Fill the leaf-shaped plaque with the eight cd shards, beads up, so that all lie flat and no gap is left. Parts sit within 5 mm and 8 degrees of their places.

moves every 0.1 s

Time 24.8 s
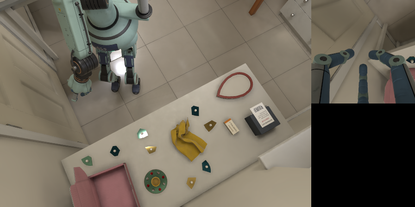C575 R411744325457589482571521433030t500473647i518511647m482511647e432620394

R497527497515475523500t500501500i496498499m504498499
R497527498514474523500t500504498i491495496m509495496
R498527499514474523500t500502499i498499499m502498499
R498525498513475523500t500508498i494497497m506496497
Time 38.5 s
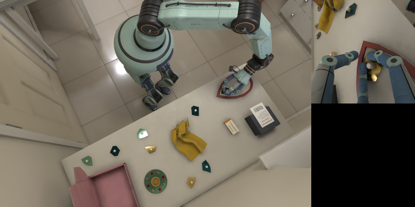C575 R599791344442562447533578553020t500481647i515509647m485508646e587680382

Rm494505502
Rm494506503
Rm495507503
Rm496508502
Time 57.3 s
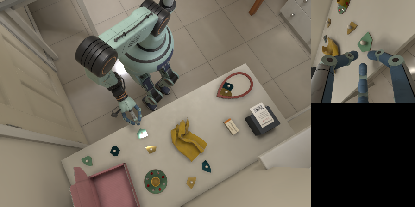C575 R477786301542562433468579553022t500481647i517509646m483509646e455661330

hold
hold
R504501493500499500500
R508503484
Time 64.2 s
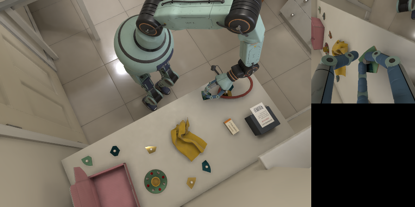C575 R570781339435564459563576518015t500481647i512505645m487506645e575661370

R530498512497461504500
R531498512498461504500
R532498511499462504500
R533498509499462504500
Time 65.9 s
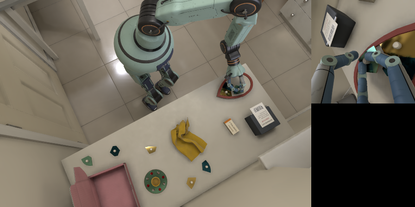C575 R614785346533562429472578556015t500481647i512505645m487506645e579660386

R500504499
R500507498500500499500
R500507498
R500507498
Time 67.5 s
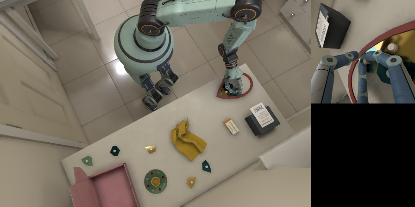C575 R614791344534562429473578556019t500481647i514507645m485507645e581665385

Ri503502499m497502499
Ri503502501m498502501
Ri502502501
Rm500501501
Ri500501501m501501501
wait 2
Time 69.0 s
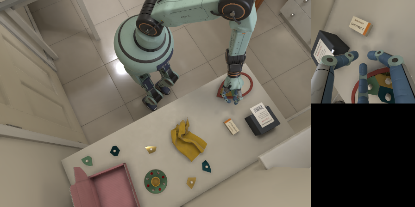C575 R600777325514578439459561568022t500481647i516509647m483510647e564646371

R463494446514501508500
R463496447513500505500
R463498448511498500500
R463499449510497497500
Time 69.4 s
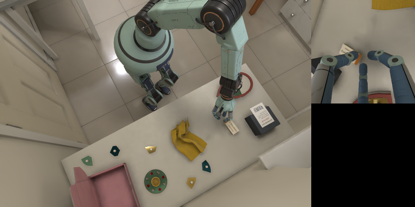C575 R586775305508588454456545578022t500481647i516509647m483510647e550641356

R466500455507497496500
R473501462504496496500
R475502466503496496500
R472502460502495494500
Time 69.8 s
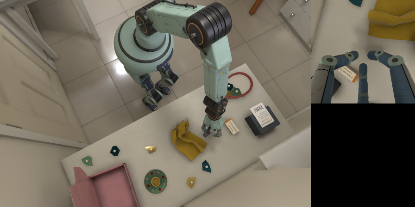C575 R571776285517592464454540580022t500481647i516509647m483510647e539643344

R466502453502493492500
R463504451500491490500
R463504450497491489500
R462506449492490489500
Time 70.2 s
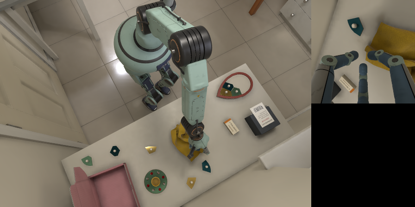C575 R557778264535588468451546574022t500481647i516509646m483510647e525649331

R463507451488489488500
R464510453483488488500
R466512456480489488500
R473513465481492491500
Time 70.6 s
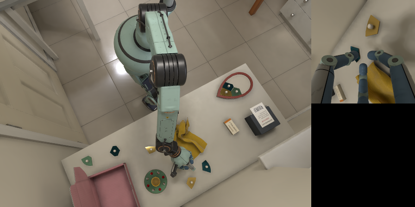C575 R542781243555572458450569552022t500481647i516509646m483510647e510664317

R482512476485495495500
R491510488491497498500
R497507495
R499504498
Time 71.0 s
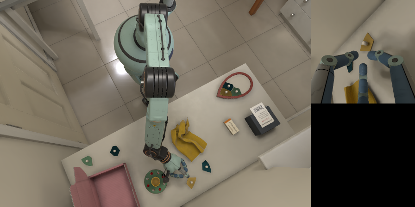C575 R537785235561562451451578539022t500481647i516509646m483510647e504673313

hold
hold
hold
R506502495500500499500
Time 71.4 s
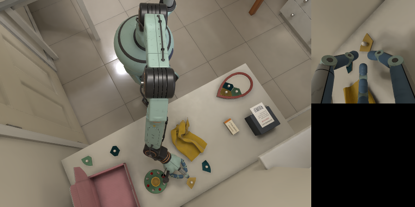C575 R537786235561562451451578539022t500481647i516509646m483510647e504673313

R513504488
R520508480500499500500
R524511475
R518514480
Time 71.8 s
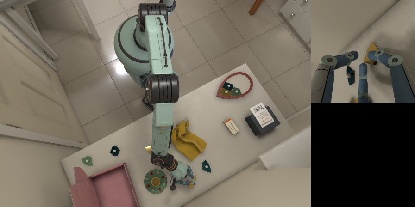C575 R546790226562562452451579538022t500481647i516509646m483510647e508681310

R510514489
R504510495499500499500
R501506498
R500502500500500500500
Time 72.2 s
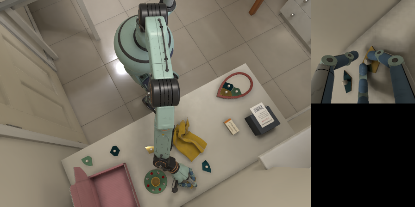C575 R547794224563561452452579538022t500481647i516509646m483510647e509687309

hold
hold
hold
Ri494497498m506496498
hold
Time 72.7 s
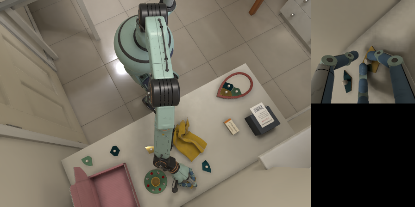C575 R547794224562561452452579538019t500481647i514508646m486508646e509687309

Ri494497498m506496498
Ri494497498m506497498
Rm507497497
Ri494498498
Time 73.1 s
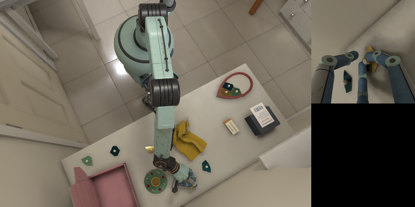C575 R547794224562561452452579538015t500481647i513506645m487506646e509687309

Rm506499497
hold
hold
R500493500
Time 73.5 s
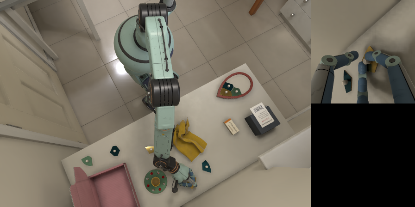C575 R547793224562561452452579538015t500481647i513505646m488505645e509687309

R500486500
R500480500
R500480500
R500487500
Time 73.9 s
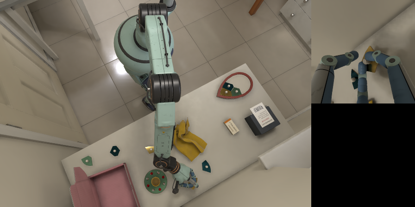C575 R547786224562561452452579538015t500481647i513505646m488505645e509681310

hold
hold
R503497502504504502500
R508494505508508504500
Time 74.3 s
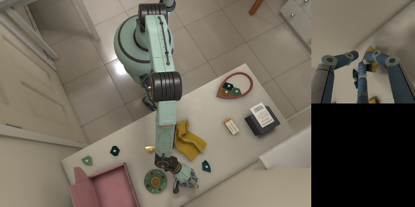C575 R548784225559564452452576543015t500481647i513505646m488505645e510678311

R516492515514514507500
R523492527518521510500
R529492537515524511500
R531493543511524511500
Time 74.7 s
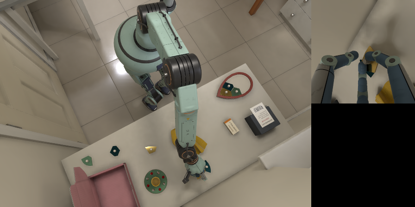C575 R558782238535581454460558572015t500481647i513505646m488505645e523665320

R529495543506520510500
R527497541503516509500
R528499544501513508500
R531499548499512508500
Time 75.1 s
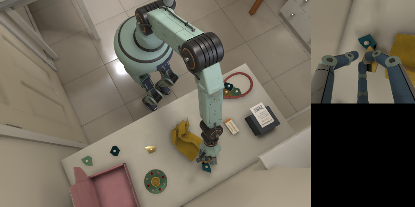C575 R569780256512586451472550582015t500481647i513505646m488505645e538656331

R533499553495510508500
R534500556493508507500
R535500557492505505500
R535500557490503504500
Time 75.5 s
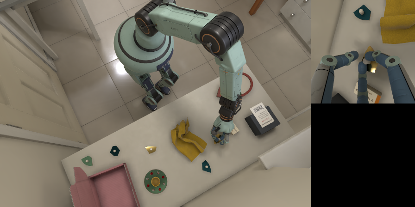C575 R583779280499580440474557578015t500481647i513505646m488505645e553652346

R535500556489500502500
R535501557489498500500
R534501556490496498500
R534500556490494496500
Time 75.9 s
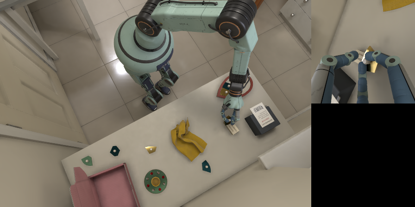C575 R598779304502569428472570566015t500481647i513505646m488505645e566654361

R535500556492492494500
R535501555494492493500
R535502554497492493500
R534502553500491494500
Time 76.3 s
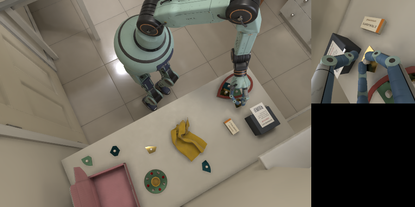C575 R614779328518562424472578557015t500481647i513505646m488505645e575657377

R533505551501492493500
R530508547502494493500
R522512535502496495500
R512514522502497498500
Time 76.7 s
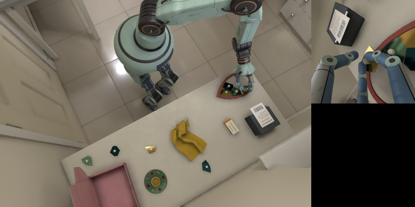C575 R625783346529562427474579556015t500481647i513505646m488505645e580660388

R505512512
R502507507501499500500
hold
R500501501
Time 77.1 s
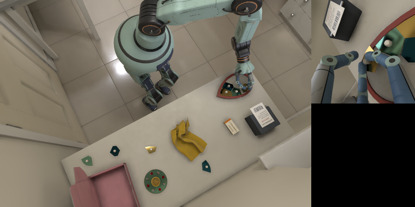C575 R626786349530562428473578556015t500481647i513505646m488505645e581663390

R500500500
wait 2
R500503500500499501500
R500506500
R500507500500500501500
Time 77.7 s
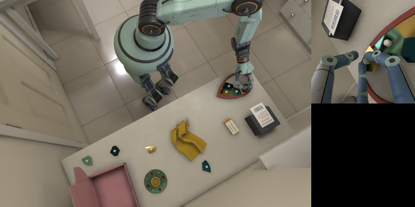C575 R626786349530563428472578556015t500481647i513505646m488505645e582664390

R500507500
R500506501
R500505500
R500504500
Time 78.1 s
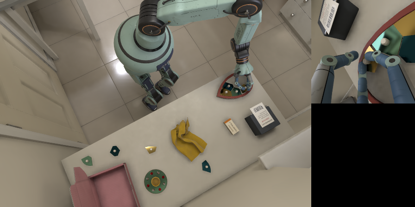C575 R626789349529563428472578556015t500481647i513505646m488505645e583666390

R500504500
R500503499
R500501497500501500500
hold
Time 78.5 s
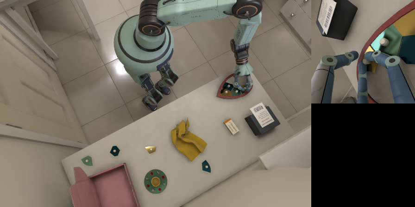C575 R626791349529563428472578556015t500481647i513505646m488505645e583667390

R500500499
hold
hold
Ri503502500m497502500
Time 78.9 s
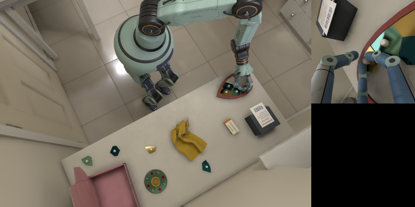C575 R626791348529563428472578557015t500481647i513505646m488505645e583667390

hold
Ri503502500m497502500
Ri503502499m497502499
Ri503502501m497502501
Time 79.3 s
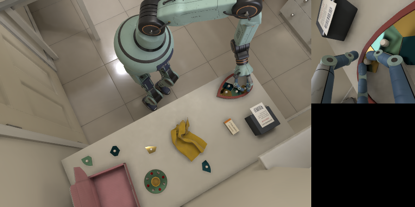C575 R626791348529563428472578557019t500481647i515507646m485507645e583667390

Ri501502501m499502501
hold
Rm501501501
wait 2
R499495500
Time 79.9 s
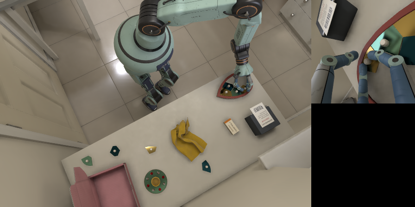C575 R626790348529563428472578557022t500481647i517509646m484510646e583667390

R496489500500501500500
R483483499500508499500
R468479497500517498500
R453483493500526498500
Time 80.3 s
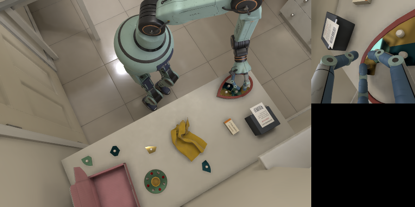C575 R616783347517562424484578560022t500481647i517509646m484510646e580661391

R444490489500533499500
R440495486500536499500
R439498485500538499500
R441499483499539499500
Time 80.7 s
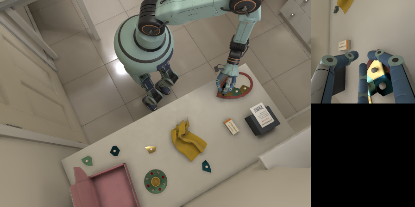C575 R589780341478562425519578559022t500481647i517509646m484510646e578658387

R443500482498540498500
R446500482498540498500
R449501482497540498500
R452501482496540497500
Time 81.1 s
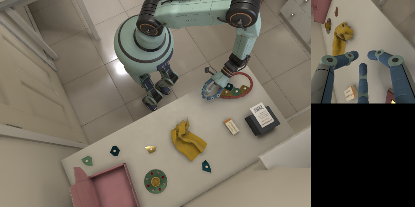C575 R568780335445561443548579539022t500481647i517509646m484510646e575659375

R454501482496540497500
R455501482496540497500
R458502482495539497500
R460502482494538497500
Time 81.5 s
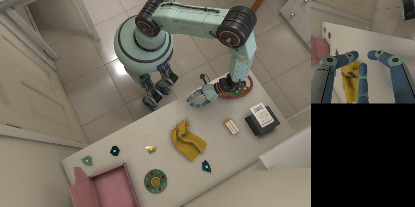C575 R546781328423562484564577493022t500481647i517509646m484510646e568660357

R460501483494539497500
R461501483494539497500
R461501483495538498500
R461501483494538498500
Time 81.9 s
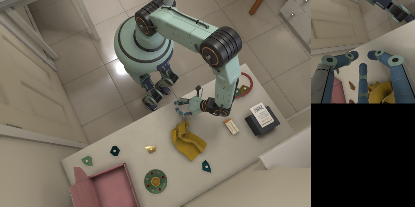C575 R529782322428565524550572452022t500481647i517509646m484510646e554662339

R462501483494538498500
R461501483494538498500
R462501484494538499500
R462501484494538499500
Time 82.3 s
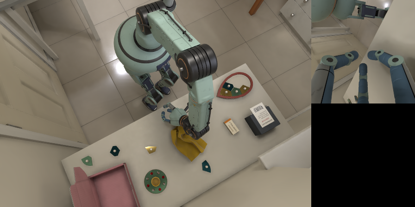C575 R514782315453571553514565426022t500481647i517509646m484510646e534662325

R461501484495538499500
R460501484495538498500
R460502484494538498500
R460502484495538498500
